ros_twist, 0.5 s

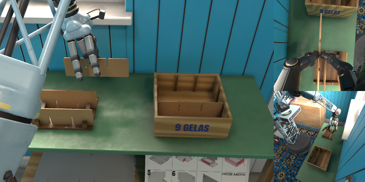R 794 -67 210, -2 -35 -94, -100 3 1, 0, tips 0 -11 175, 30 119 162, 0 10 176, -30 122 160. Camera -69 -206 773, 77 -1 -64, -1 -100 0

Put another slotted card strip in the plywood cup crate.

twist: {linear: {x: -0.018, y: -0.239, z: -0.001}, angular: {x: 0.04, y: 0.00, z: -0.01}}
gripper: {position: 0.000}
thumb: {thumb_x: 0.000, thumb_y: 0.000, thumb_z: 0.000}
index: {index_x: 0.000, index_y: 0.000, index_z: 0.000}
middle: {middle_x: 0.000, middle_y: 0.000, middle_z: 0.000}
ring: {ring_x: 0.000, ring_y: 0.000, ring_z: 0.000}
